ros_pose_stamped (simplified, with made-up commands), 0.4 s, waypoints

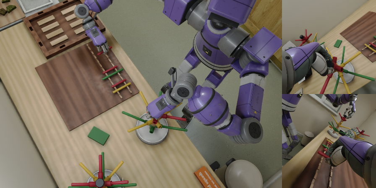R 369 -393 70, -1 27 -96, 17 95 26, 6, tips 15 37 124, 24 58 125, 6 58 125, -10 41 58. L 470 64 258, -17 1 -99, -95 26 17, 22, tips 15 -24 124, 23 -60 125, 6 -63 124, -10 -43 56. Base. Camera 817 237 1266, -32 -25 -92, -72 69 6
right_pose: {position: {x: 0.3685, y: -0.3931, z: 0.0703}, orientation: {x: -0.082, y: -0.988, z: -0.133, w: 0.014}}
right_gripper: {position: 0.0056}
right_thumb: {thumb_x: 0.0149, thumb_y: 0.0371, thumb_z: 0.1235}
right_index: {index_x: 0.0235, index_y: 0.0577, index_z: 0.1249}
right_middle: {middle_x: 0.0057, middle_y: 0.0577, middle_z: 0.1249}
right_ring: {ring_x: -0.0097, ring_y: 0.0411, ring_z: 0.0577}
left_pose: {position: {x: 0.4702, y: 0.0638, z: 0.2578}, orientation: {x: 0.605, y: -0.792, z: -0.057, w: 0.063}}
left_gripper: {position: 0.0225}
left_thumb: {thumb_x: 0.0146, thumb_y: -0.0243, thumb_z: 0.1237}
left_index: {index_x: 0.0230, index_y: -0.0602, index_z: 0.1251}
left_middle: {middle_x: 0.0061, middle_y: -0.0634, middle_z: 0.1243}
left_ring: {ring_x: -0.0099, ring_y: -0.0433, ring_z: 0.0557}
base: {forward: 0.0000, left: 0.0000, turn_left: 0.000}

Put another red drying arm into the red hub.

right_pose: {position: {x: 0.3586, y: -0.2813, z: 0.1116}, orientation: {x: -0.049, y: -0.965, z: -0.250, w: 0.064}}
right_gripper: {position: 0.0000}
right_thumb: {thumb_x: 0.0180, thumb_y: 0.0621, thumb_z: 0.1124}
right_index: {index_x: 0.0213, index_y: 0.0454, index_z: 0.1202}
right_middle: {middle_x: 0.0052, middle_y: 0.0454, middle_z: 0.1191}
right_ring: {ring_x: -0.0097, ring_y: 0.0419, ring_z: 0.0567}
left_pose: {position: {x: 0.4710, y: 0.0643, z: 0.2520}, orientation: {x: 0.605, y: -0.791, z: -0.062, w: 0.066}}
left_gripper: {position: 0.0076}
left_thumb: {thumb_x: 0.0167, thumb_y: -0.0531, thumb_z: 0.1139}
left_index: {index_x: 0.0219, index_y: -0.0531, index_z: 0.1231}
left_middle: {middle_x: 0.0057, middle_y: -0.0532, middle_z: 0.1209}
left_ring: {ring_x: -0.0099, ring_y: -0.0434, ring_z: 0.0558}
base: {forward: -0.0001, left: -0.0001, turn_left: 0.000}
